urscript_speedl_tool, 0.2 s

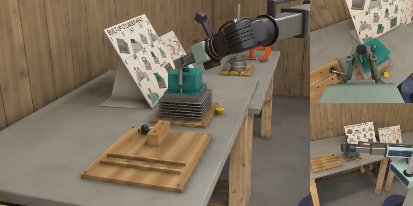R 69 273 1178, -59 41 70, 76 -1 65, 22. Base. Camera 446, -1 32 95, 100 4 0

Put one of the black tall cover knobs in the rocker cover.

speedl(in_tool([-0.018, -0.002, 0.010, -0.03, -0.02, -0.07]), a=5)
rq_move(255)
set_base([0.000, 0.000, 0.00])
